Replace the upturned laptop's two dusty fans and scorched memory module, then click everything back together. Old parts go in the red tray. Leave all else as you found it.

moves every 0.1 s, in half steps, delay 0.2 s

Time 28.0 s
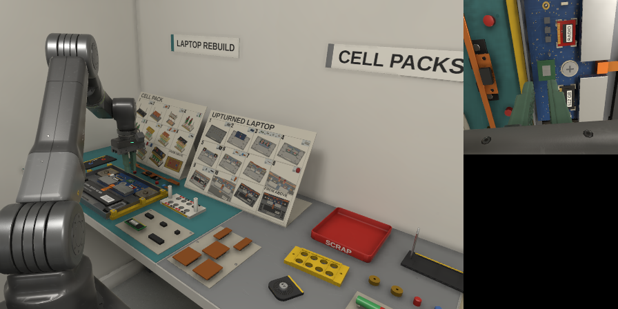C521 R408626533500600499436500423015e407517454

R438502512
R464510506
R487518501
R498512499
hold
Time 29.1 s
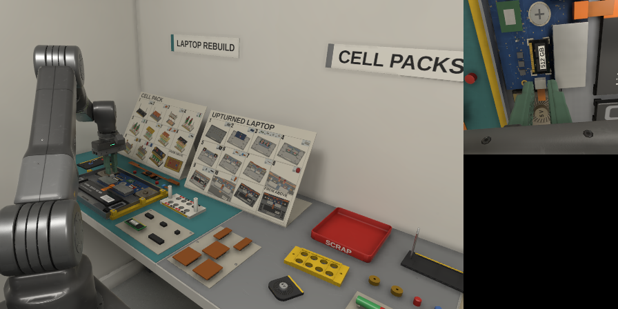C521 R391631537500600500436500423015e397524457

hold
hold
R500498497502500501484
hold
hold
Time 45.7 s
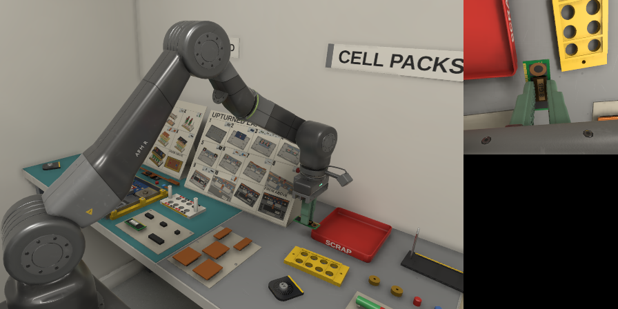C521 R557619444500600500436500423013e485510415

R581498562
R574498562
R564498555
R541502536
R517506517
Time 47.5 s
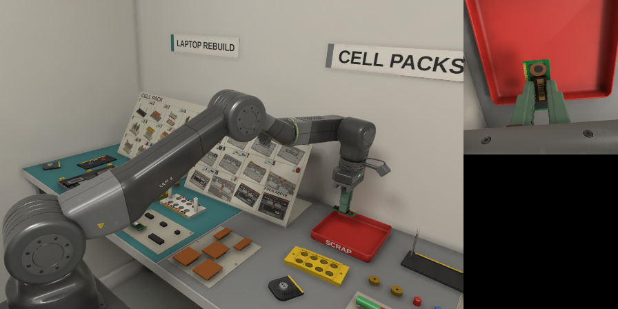C521 R587621464500600500436500423013e504543427

R498520499
R500538500
R499550502
R497546500
R497532500
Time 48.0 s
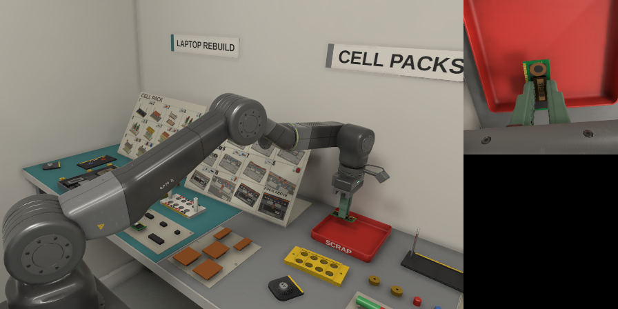C521 R587627464500600500436500423013e504545428

R498520499
R498514499500500500510
R497506500
R497500500
hold
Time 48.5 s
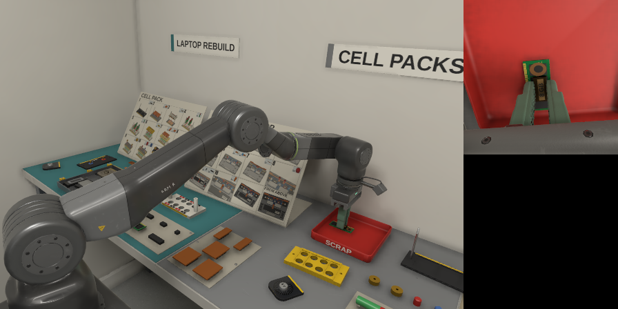C521 R587635464500600500436500423013e506549429

hold
hold
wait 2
R498482499
R497462498
R493436495
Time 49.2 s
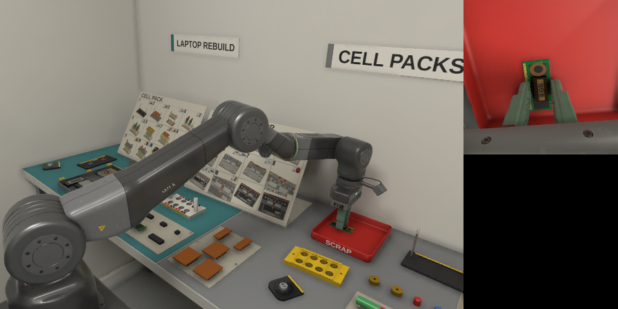C521 R587635464500600500436500423023e506549429

R487424491500502500505
R465440473
R442468454500504500500
R425486440500506500500
R416494436500506500500
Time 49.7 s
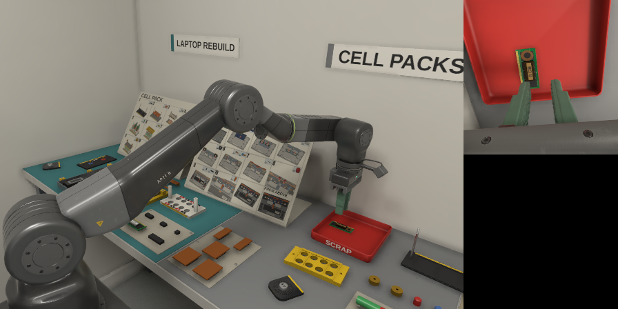C521 R582620460500600500435500424023e502537426

R411498439500506500500
R407498449500506500500
R402498465500506500500
R406498480499506502500
R426500494
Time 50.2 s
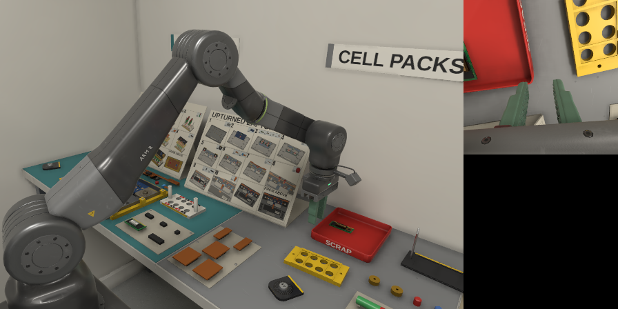C521 R559619445501600501431501428028e487512416

R446500504499502502500
R441498514500502500500
R425498523500504500500
R411498535500506500500
R404498545500506500500
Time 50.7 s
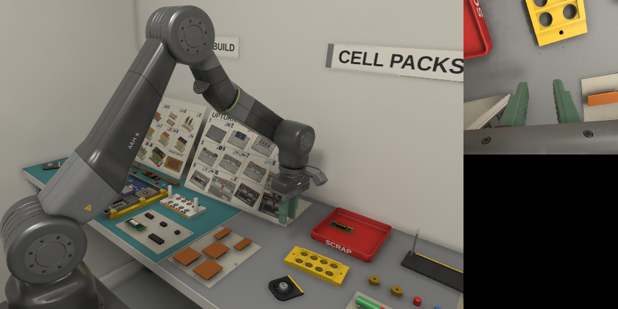C521 R540619446500600500429500430028e476502414

R403498551500506500500
R404498550500506500500
R404500550499506502500
R405498551500506503500
R405500551502506501500
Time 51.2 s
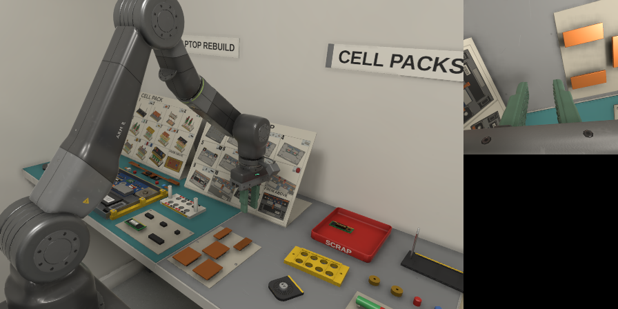C521 R514619459501600500424500435028e461497418

R404500550502506501500
R404498550500506500500
R405498551500506500500
R405498551502506501500
R405498551502506501500
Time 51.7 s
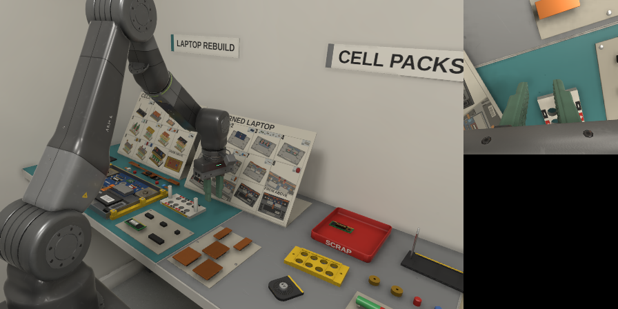C521 R488619473501600500421500439028e447494423

R404500550502506501500
R404500550500506503500
R407498549499506502500
R407498549500506500500
R405498548502506501500
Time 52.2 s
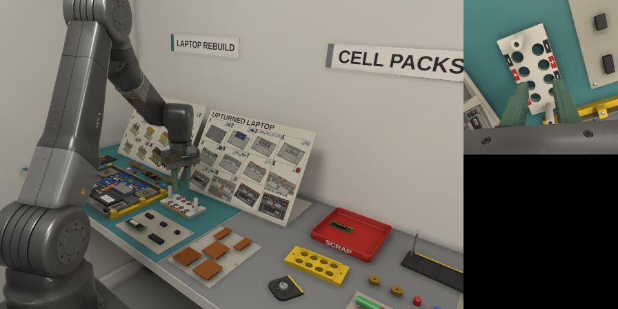C521 R462619488500600500417500444028e434494428

R407498549502506501500
R412500545502506501500
R422504541502506501500
R446520528
R467536516
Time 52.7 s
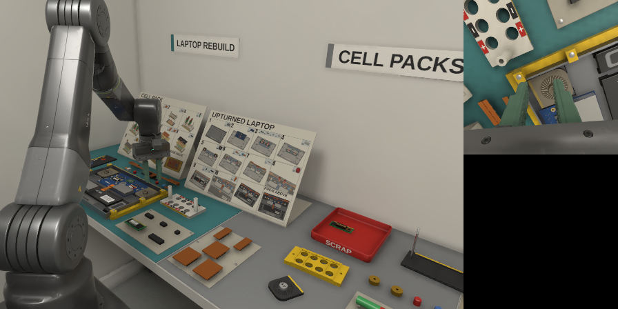C521 R437619502500600500414500449028e422498434

R485546507
R497548500
R501540496
R500526497500500500500
R500512497
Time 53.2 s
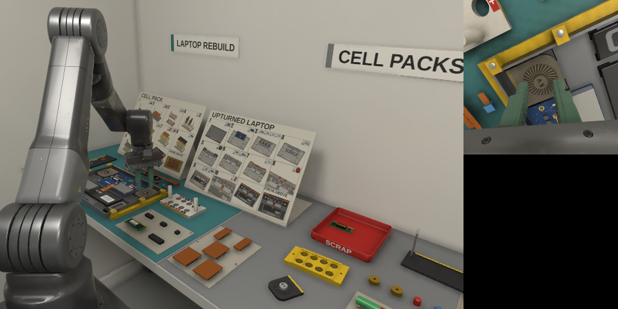C521 R430630505500600500414500450028e418504442

R501502498
hold
R501498498500500500471
hold
hold
hold
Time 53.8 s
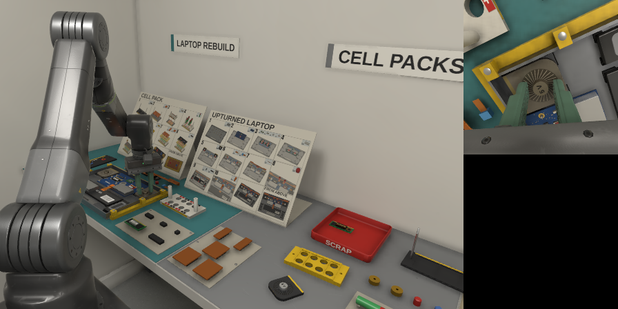C521 R431633505500600500414500450028e417506444

hold
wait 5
R502498497
hold
hold
R501482496
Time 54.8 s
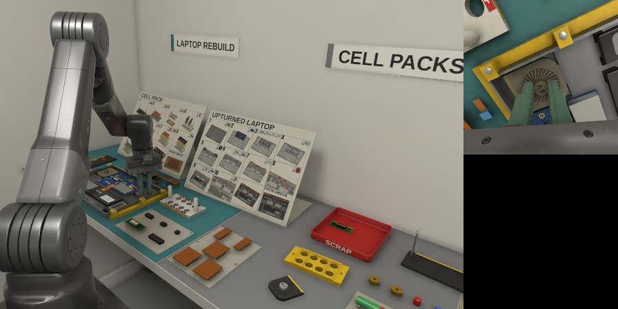C521 R431633505500600500414500450016e418506444

R503462495
R507440493
R518432488
R544450472
R572476458
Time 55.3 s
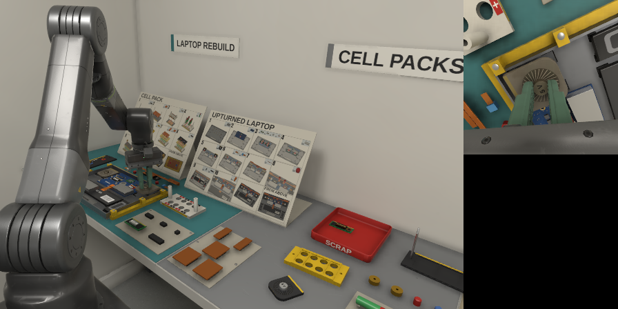C521 R431626505500600500414500450016e418502440

R588492452
R593498448
R595498445
R595498445
R595498445
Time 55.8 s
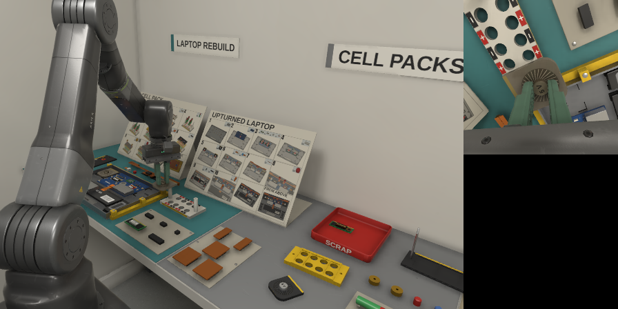C521 R453619493500600500414500450016e430495430

R595498445
R597498446
R596500448
R594500447
R594498447
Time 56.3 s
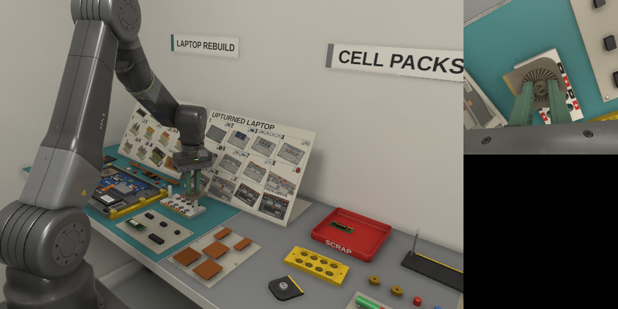C521 R477619479500600500414500450016e441494426

R595498445
R594498447
R594498447
R594498447
R594498447
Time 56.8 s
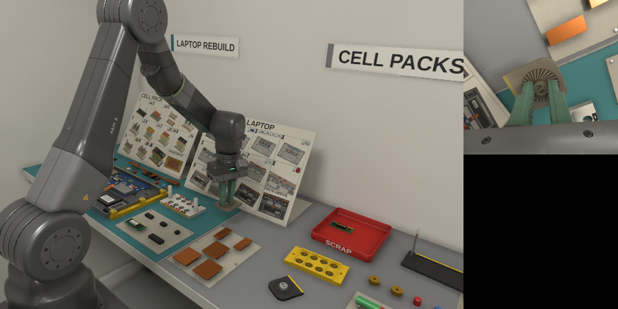C521 R503619465500600500414500450016e454495421

R594498447
R594498447
R592500450
R588500459
R580498471
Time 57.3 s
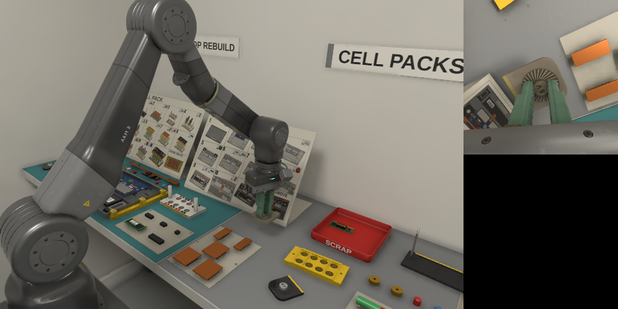C521 R532619449499600500414500450016e472500415

R562498482
R549498490
R562498492
R585498491
R601500493
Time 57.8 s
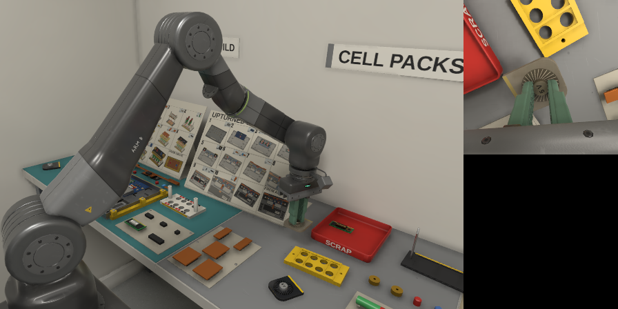C521 R549619443500600500414500450016e480505414

R605498493
R605498493
R602500494
R586516497
R564534496
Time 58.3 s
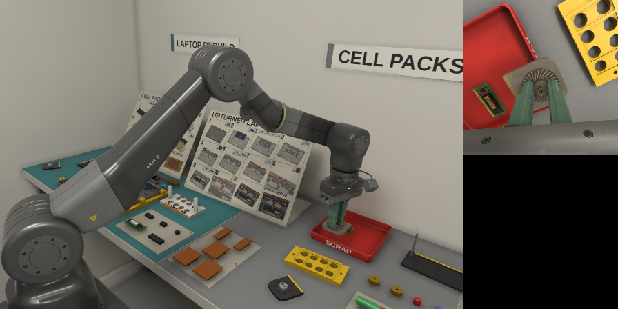C521 R579619441499600500414499450016e500525415

R534550500
R510560500
R497548500
R497528500501500498512
R497510500
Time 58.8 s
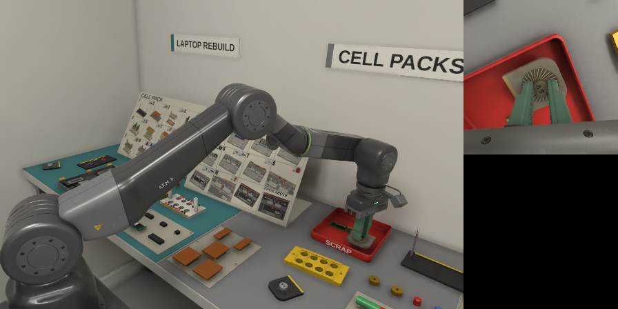C521 R591630440500600500414500450016e508538416

hold
hold
hold
hold
hold
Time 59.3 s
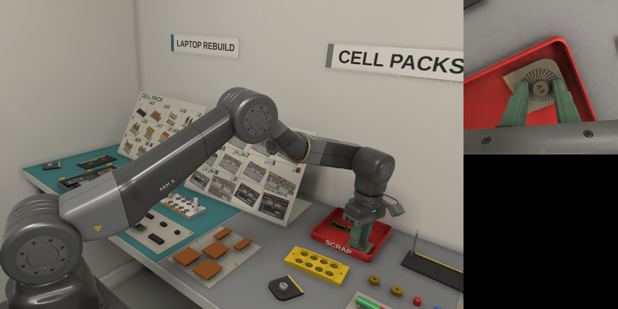C521 R591634440500600500414500450028e508539416

hold
hold
hold
R496498502
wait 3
R496482499
R496462499
R492440497
R485428490
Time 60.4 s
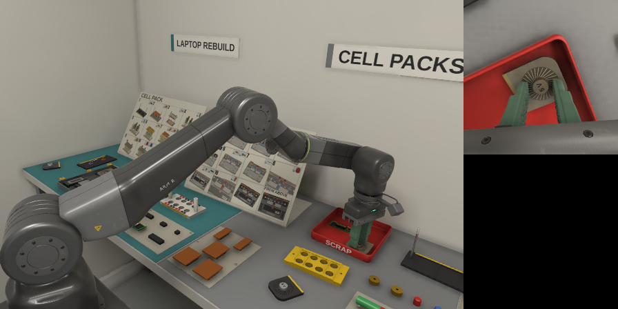C521 R591633441500600500414500450028e508539416

R462444473500502500500
R440470457
R423488446499504502500
R416496438500504500500
R413498436500504500500
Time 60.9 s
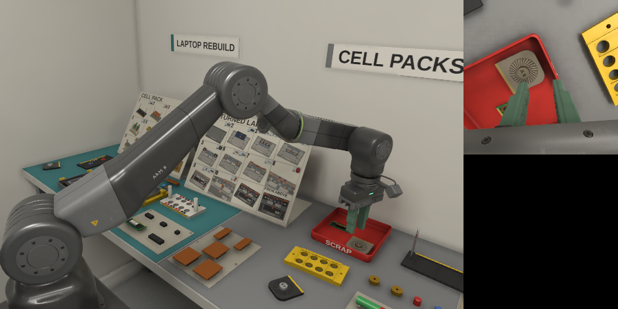C521 R583619435500600500413500450028e501524412

R412498438500504500500
R413498439499504502500
R413498436499504502500
R412498438499504502500
R413498439500504500500
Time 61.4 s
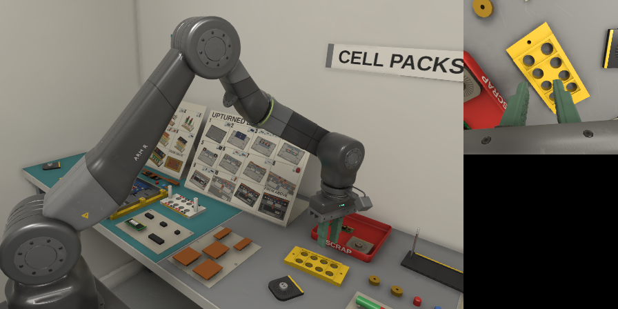C521 R560619418500600501411500454028e487505402

R418502442500506500500
R428508446
R449526464
R472544480
R487548491
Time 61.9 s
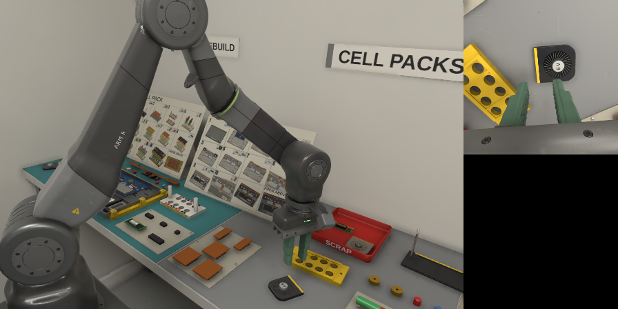C521 R538620402500600501409500458028e475494394

R495536497
R497518500
hold
hold
hold
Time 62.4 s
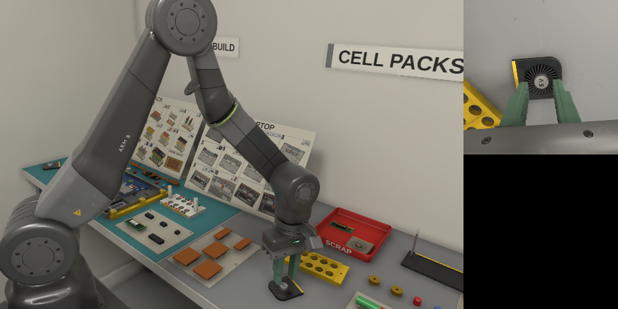C521 R534630400500600500409500458028e479497395

R498508499
R496520499
R496522499
R497518500
R498510499
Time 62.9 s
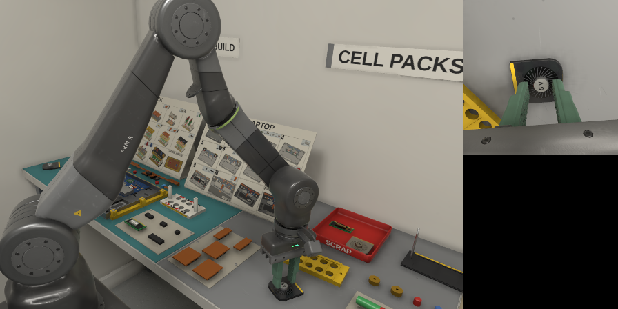C521 R534633400500600500409500458028e480498395

hold
hold
R497498500500502500472
hold
hold
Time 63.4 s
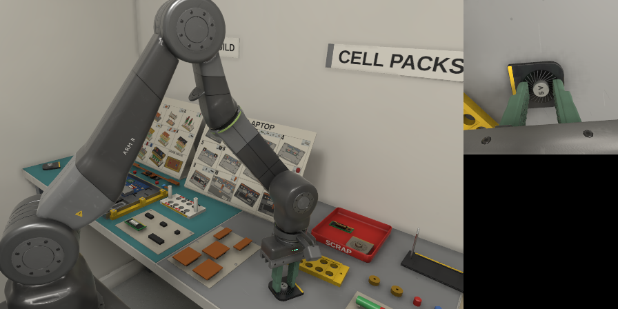C521 R534635400500600500409500458028e482500396

hold
hold
hold
hold
hold
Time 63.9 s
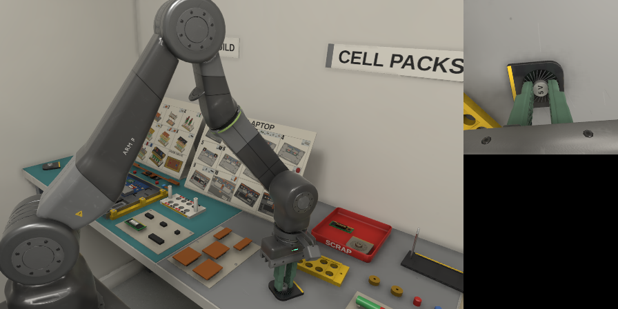C521 R534635400500600500409500458016e482500396

R498482499
R497462500
R493438503
R486424510500498500500
R466440530500496500500
R446470552500494500500
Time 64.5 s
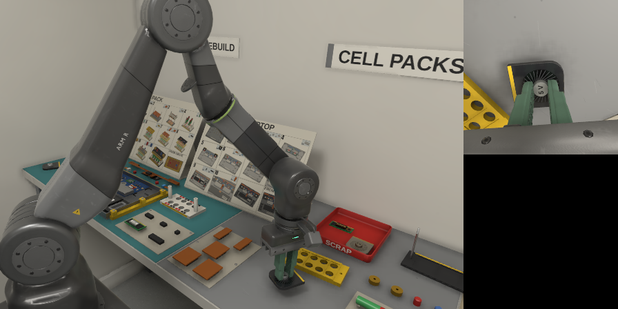C521 R534625400500600500409500458016e477496394

R432490569500490500500
R425496575500490500500
R421498577500490500500
R420498576500490500500
R420500576502492501500
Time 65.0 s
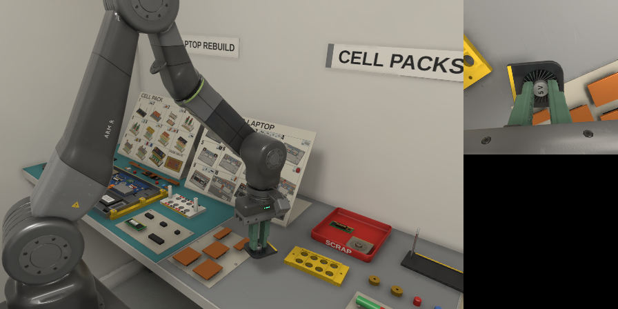C521 R518619417500600500412500452016e463489398

R421500577502492501500
R421500577502490501500
R423498578502490501500
R421498577502490501500
R421500577502490501500
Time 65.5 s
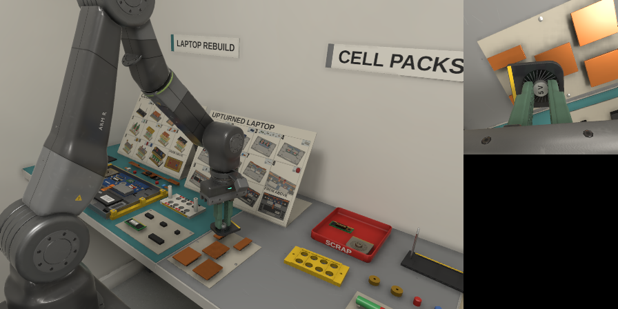C521 R496619438500600500417500444016e451487405

R421500577502492501500
R424500576500492500500
R424498576500490500500
R423498578502490501500
R423500578502490501500
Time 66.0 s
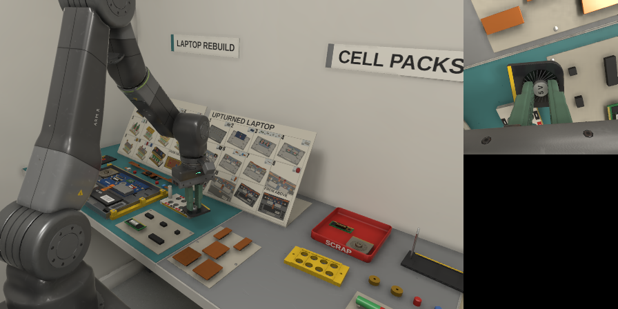C521 R476619459501600499422500437016e440488413

R424500576502490501500
R423498575502492501500
R421498577502492501500
R424500576499490502500
R424498576500490503500
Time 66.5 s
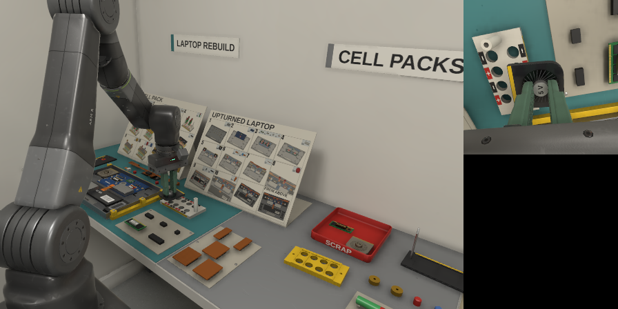C521 R454619481501600500428501430016e430491423

R425498575502490501500
R429500570502492501500
R444514556502494501500
R462526537500494500500
R481534516
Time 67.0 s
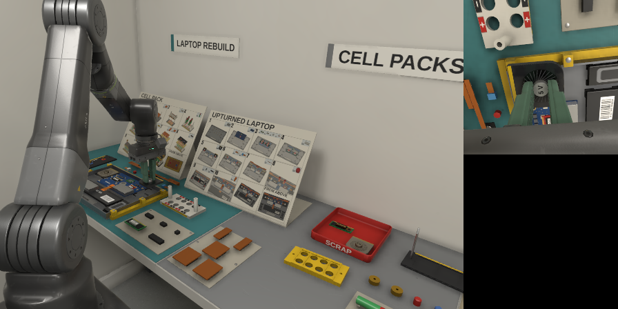C521 R434620501500600500434500425016e421497434

R495532504
R500520497
hold
hold
hold
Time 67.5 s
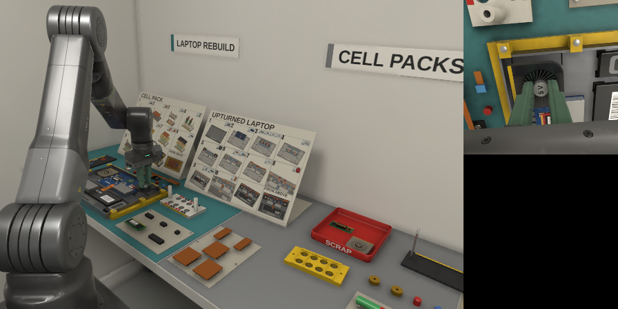C521 R430627505500600500436500423016e418503441

hold
hold
R503498495
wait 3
R500508497
R500518497
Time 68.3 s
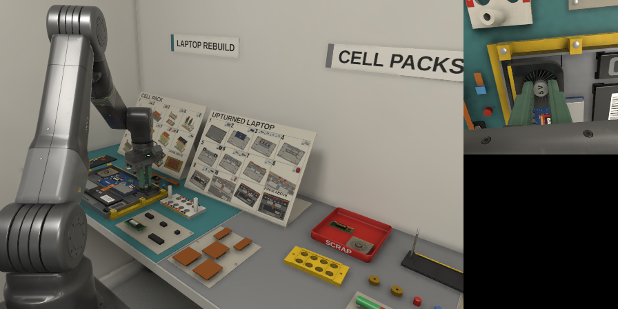C521 R431627505500600500436500423016e418503441

R500522497
R500518497
R500516497
R500512497
R501506498
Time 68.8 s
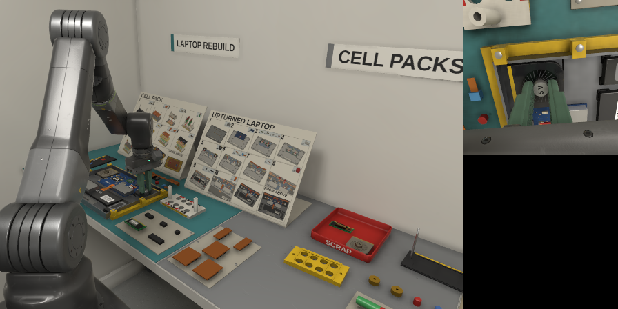C521 R431632505500600499436500423016e418505443

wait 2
R500502497
R498498499
hold
R500500500
R501504498
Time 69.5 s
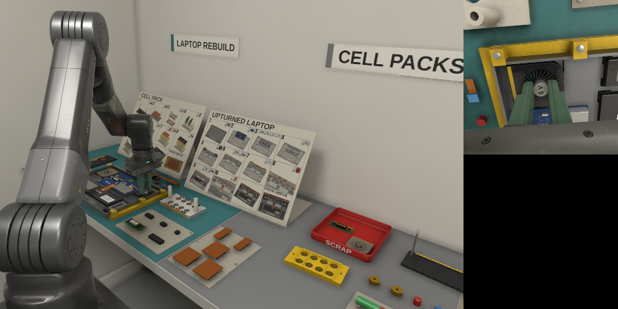C521 R431633505500600500436500423016e418505444

R500508497
R500508497
hold
hold
R500506497500500500512
hold
